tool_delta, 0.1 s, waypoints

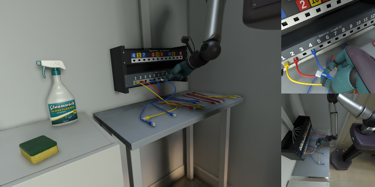R 123 91 747, -78 62 8, 11 1 99, 1, tips 16 35 124, 16 58 126, 7 45 63, -10 43 56, -22 42 51. Base. Camera 1031, -2 20 98, 100 8 0

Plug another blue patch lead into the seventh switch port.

R498520488481499515499t503525490i505475489m500500500r500500500l501499501 B500501500
